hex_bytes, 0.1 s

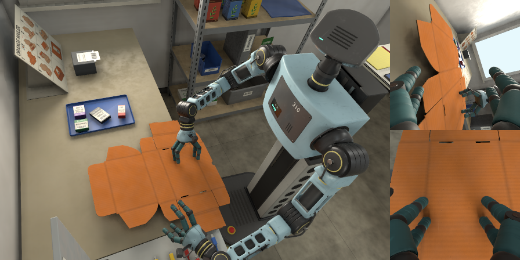R 91 1014 637, 8 81 -58, -91 -17 -37, 80, tips 19 -48 131, 19 48 131, -19 48 131, -19 -49 131. L 43 936 335, -69 16 70, 16 -92 37, 104, tips 19 60 131, 19 -60 131, -19 -60 131, -19 60 131. Base. Camera 1794, 10 78 62, 99 -13 0

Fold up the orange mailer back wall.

8008008008008008004728008008008008008008008008008008008007FF76485F7FF8067FB114800800800800800800800800800800800800800800800
